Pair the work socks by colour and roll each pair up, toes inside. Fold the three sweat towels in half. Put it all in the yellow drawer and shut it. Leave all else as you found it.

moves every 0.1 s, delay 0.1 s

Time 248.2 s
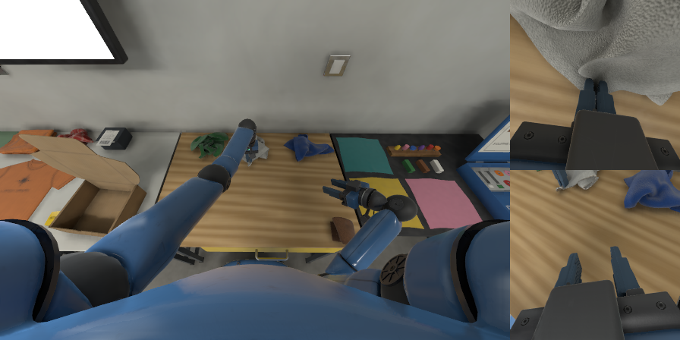C556 R576650333448558563577500563043e557653245 L495686393500600500600500506006e472613318 E500556

L500485493504502501500
L501474490507502500500
L501466487509503500500
L500463485510504500500
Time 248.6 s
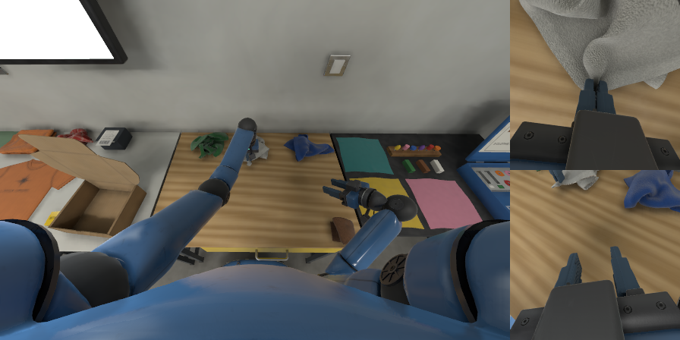C556 R576650333448558563577500563043e557653245 L496678389500600508600500504006e471622310 E500556

L500462485510505500500
L501463484511507500500
L501463483512508499500
L501462482512509498500
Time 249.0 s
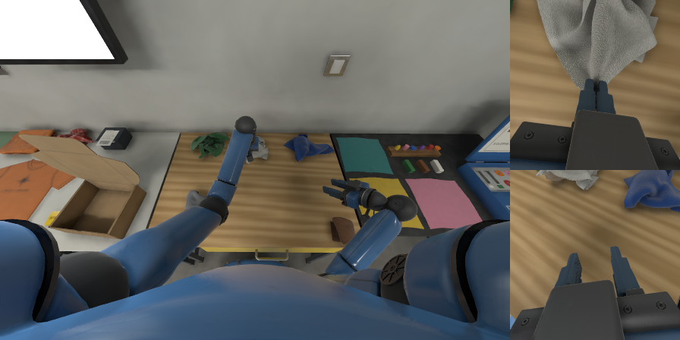C556 R576650333448558563577500563043e557653245 L496662383502597525600499494006e469633300 E500556

L500462482512509498500
L500463482513509498500
L501463481513509498500
L501463481512509498500
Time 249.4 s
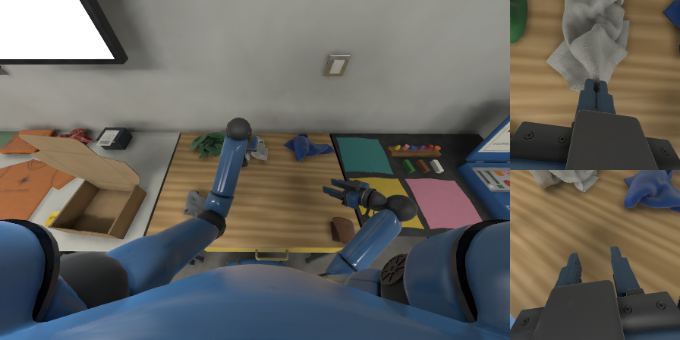C556 R576650333448558563577500563043e557653245 L496645375510590543598498481006e467639291 E500556

L501463483512509498500
L502464483512509497500
L502465483512510496500
L502466483511511495500
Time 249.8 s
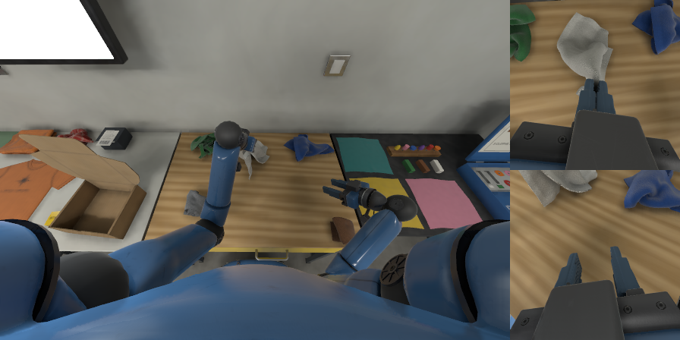C556 R576650333448558563577500563043e557653245 L497629367521580556594499467006e465642286 E500556

L502467483510511495500
L503467483510511495500
L503467483510512494500
L503466484510512494500
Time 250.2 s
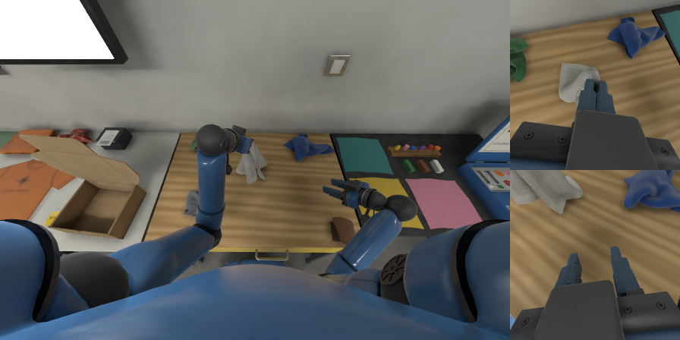C556 R576650333448558563577500563043e557653245 L498614359537568564587499451006e463643285 E500556

L503465485510512494500
L503464487510512494500
L503463489509512493500
L504461491508512492500
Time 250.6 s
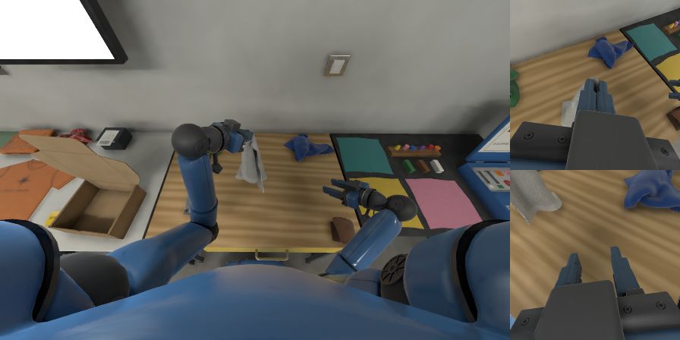C556 R576650333448558563577500563043e557653245 L499598353555554564576500435005e461642288 E500556

L504459492508511492500
L504457492508511492500
L504457492507512492500
L503464495505510493500
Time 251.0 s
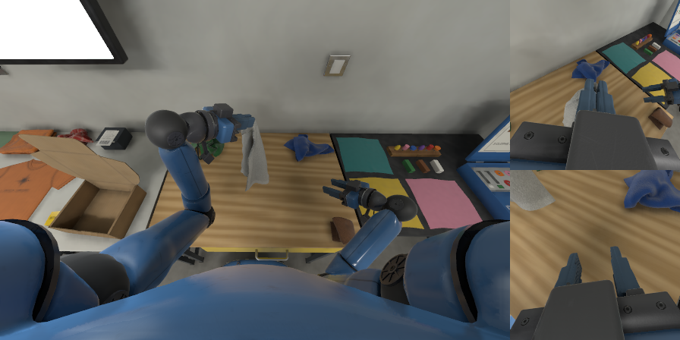C556 R576650333448558563577500563043e557653245 L501580349571539559564500423005e457636298 E500556

L502475497504507495500
L502487498
L501495499501501499500
L500499500
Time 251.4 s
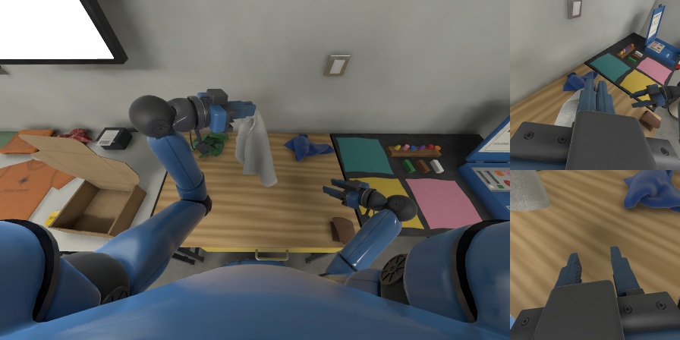C556 R576650333448558563577500563043e557653245 L502570347578532554557500418005e455631305 E500556

hold
L500500500
hold
hold
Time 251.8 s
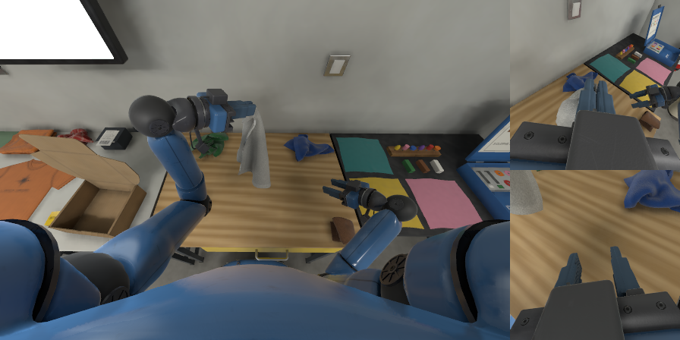C556 R576650333448558563577500563043e557653245 L502570348578531554557500418005e455631305 E500556

hold
L501500500
hold
hold
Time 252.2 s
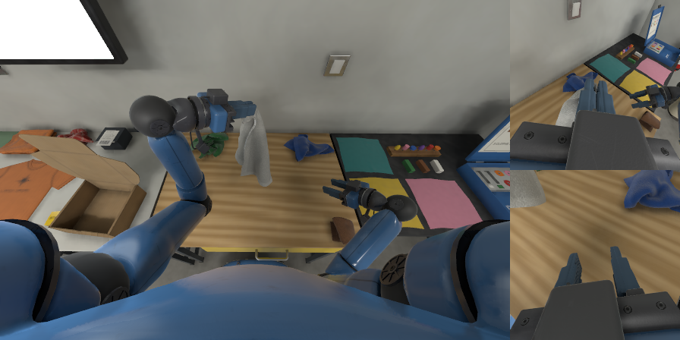C556 R576650333448558563577500563043e557653245 L502570348578531554557500418005e455631305 E500556

hold
hold
hold
hold
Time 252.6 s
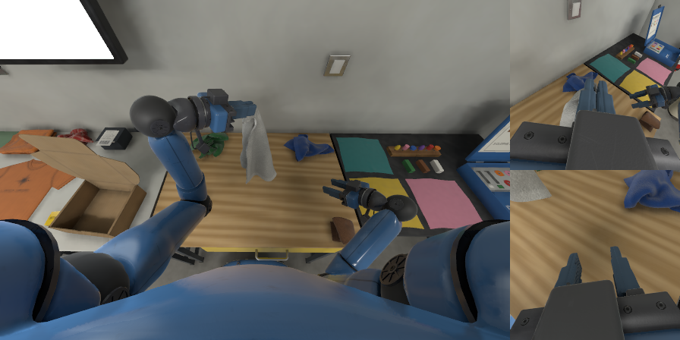C556 R576650333448558563577500563043e557653245 L502570348578531554557500418005e455631305 E500556

hold
hold
hold
hold
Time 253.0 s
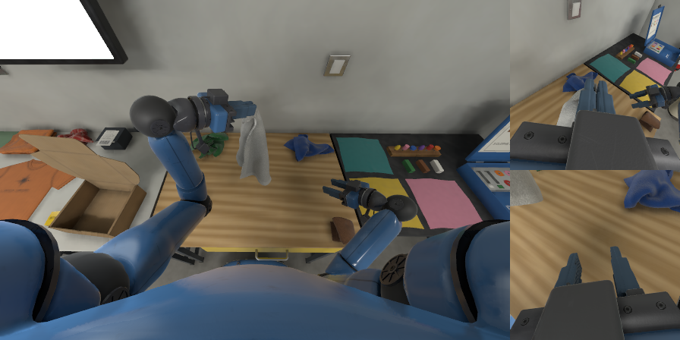C556 R576650333448558563577500563043e557653245 L502570348578531554557500418005e455631305 E500556

hold
hold
hold
hold
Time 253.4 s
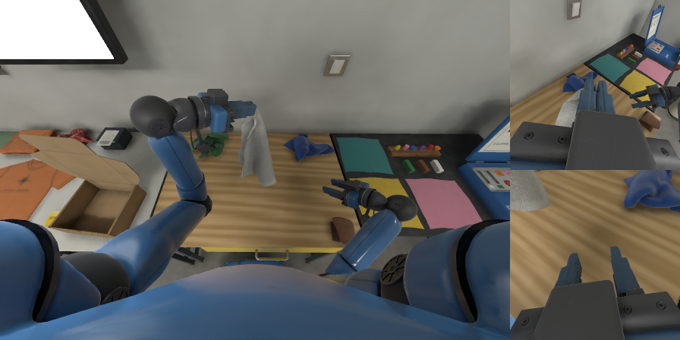C556 R576650333448558563577500563043e557653245 L502570348578531554557500418005e455631305 E500556

hold
hold
hold
hold
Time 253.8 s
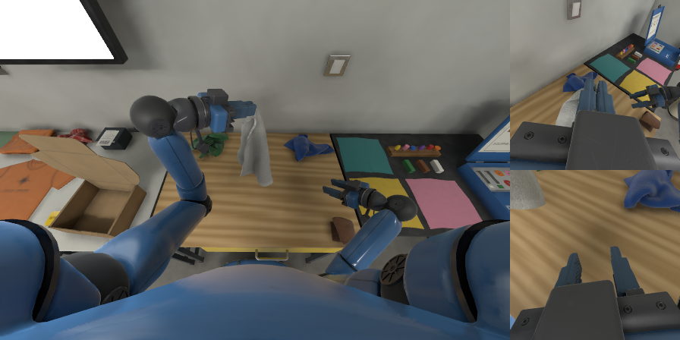C556 R576650333448558563577500563043e557653245 L502570348578531554557500418005e455631305 E500556

hold
hold
hold
hold
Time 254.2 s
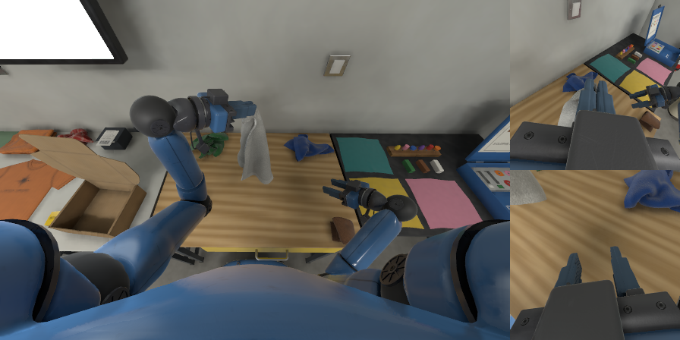C556 R576650333448558563577500563043e557653245 L502570348578531554557500418005e455631305 E500556

hold
hold
hold
hold
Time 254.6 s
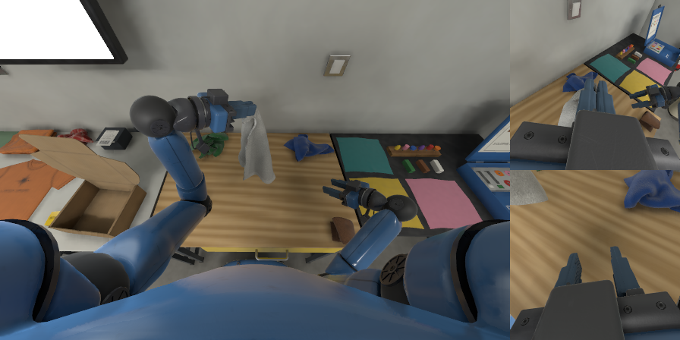C556 R576650333448558563577500563043e557653245 L502570348578531554557500418005e455631305 E500556

hold
hold
hold
hold
